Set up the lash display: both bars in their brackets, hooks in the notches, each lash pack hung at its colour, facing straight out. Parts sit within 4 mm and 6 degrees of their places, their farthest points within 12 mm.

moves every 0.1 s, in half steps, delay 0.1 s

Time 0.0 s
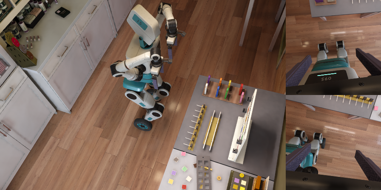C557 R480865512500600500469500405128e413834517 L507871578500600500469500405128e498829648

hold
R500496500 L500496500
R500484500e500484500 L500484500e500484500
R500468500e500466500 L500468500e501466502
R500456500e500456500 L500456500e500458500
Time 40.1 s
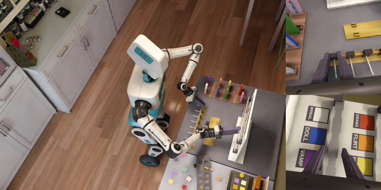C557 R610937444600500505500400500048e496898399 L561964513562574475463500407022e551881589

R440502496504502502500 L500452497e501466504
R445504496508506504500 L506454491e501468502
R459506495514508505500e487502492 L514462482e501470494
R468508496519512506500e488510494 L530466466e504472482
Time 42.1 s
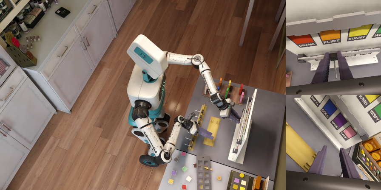C557 R563950440582550470502446416036e479907391 L611924455561576476463500407022e548863544

R458514501530520510500 L516504495
R458514501531518512500 L503500500500500500500
R458514501531518512500
R458514501528520512500
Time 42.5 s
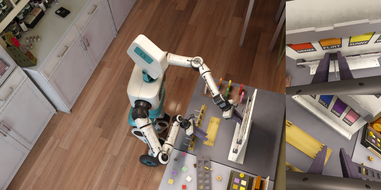C557 R554953440572563473493468406036e476907390 L614924454561576476463500407022e547865540

R460514502528520512500
R460514502531518512500
R460512502531518512500
R464510502527516510500
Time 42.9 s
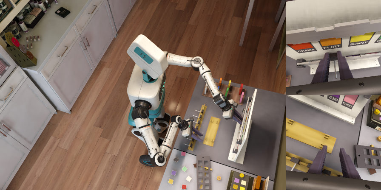C557 R545956440563575479480489403036e470907388 L614924454561576476463500407022e547865541

R474508502519512506500e483488490
R484506502511508505500
hold
hold
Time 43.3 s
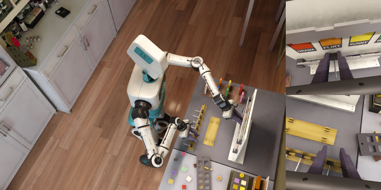C557 R540957440557580484473500404036e466905385 L614924454561576476463500407022e547865541

R500500500500500500500 L501500502
R499500498 L505500504 B499500497
R496500495 L510500507 B497500493
R494500492500502500500 L513500508500498500500 B495500489
R491500491500504500500 L515500511500496500500 B494500485
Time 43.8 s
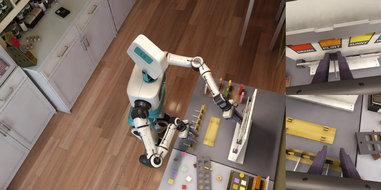C557 R538957439557580483472500404036e464905385 L615925454561576475462500407022e547866540

R490500490500504500500 L521500515500496500500 B493500482
R491500491 L525500521502496499500 B492500481
R494500495500502500500 L526498526502494499500 B492500481
L525498531500494500500 B493500483
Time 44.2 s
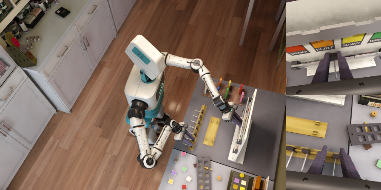C557 R529957434555580479464500407036e452904384 L613925449560576474460501408022e546866537

R504500502 L524500532500494500500e508494521 B495500486
R506500505500498500500 L521502532500494500500e509494519 B496500490
R509500509500496500500 L516500525500496500500e507496517 B498500495
R510500510500496500500 L512500523500496500500e507498520
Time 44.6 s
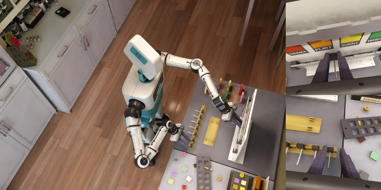C557 R524957431555580476460500408036e444904385 L613925449560576475460501408022e546866537

R511500509 L510500520e506496515
R509500506500498500500 L506502515e505498514
L500500507500498500500e502500503
Le499496498
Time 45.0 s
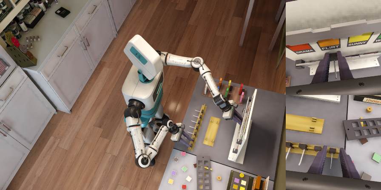C557 R525957433555580478462500407036e446905386 L615925454561576476462501408022e547865540

hold
hold
hold
R502510499 L500510503
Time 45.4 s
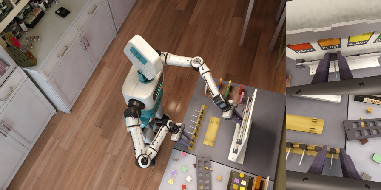C557 R526957433555580478462500407036e446905386 L614925454561576476463501407022e547865540

R505522496500498503500 L500520503497500500500
R508530497 L501524502
R509532499 L501524502
R508526497501500502500 L500522500
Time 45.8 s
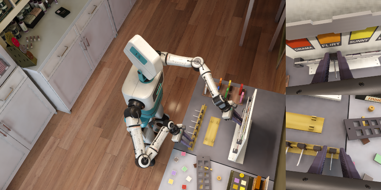C557 R526961432554581478463500407036e446906386 L614928454561575475463500407022e548866541

R505520496501500502478 L500522500
R504512499
R503506500 L500504500
hold
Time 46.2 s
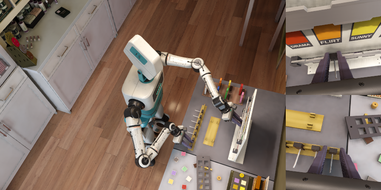C557 R528966432554582478463500407036e446908387 L614932454561575475463500407022e548869541

hold
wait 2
R500500500500500500504 L500502500500500500512
hold
hold
